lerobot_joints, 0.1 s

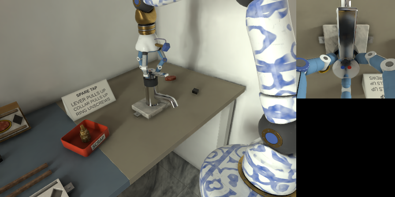R joints 12 18 18 85 -6 77 -53, 519 21 162, 1 0 -100, 50 87 0, 40, tips 0 -26 145, 23 15 145, -25 16 145. Torso joints 394. Base. Camera -7 458 473, 67 -52 -53, -66 -75 -9
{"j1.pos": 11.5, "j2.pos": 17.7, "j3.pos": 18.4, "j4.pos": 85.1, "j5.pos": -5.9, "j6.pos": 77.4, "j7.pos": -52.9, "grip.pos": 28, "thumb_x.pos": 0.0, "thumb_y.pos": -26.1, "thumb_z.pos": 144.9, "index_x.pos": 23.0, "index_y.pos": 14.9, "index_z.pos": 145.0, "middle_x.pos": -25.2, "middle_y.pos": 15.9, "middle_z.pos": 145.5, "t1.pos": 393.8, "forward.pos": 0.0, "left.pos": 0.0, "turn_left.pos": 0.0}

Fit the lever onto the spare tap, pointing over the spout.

{"j1.pos": 11.5, "j2.pos": 17.7, "j3.pos": 18.4, "j4.pos": 84.6, "j5.pos": -5.8, "j6.pos": 78.3, "j7.pos": -52.9, "grip.pos": 17, "thumb_x.pos": 0.0, "thumb_y.pos": 4.5, "thumb_z.pos": 129.1, "index_x.pos": -14.2, "index_y.pos": -7.5, "index_z.pos": 118.5, "middle_x.pos": 13.5, "middle_y.pos": -7.8, "middle_z.pos": 118.6, "t1.pos": 393.4, "forward.pos": -0.2, "left.pos": -0.1, "turn_left.pos": 0.0}
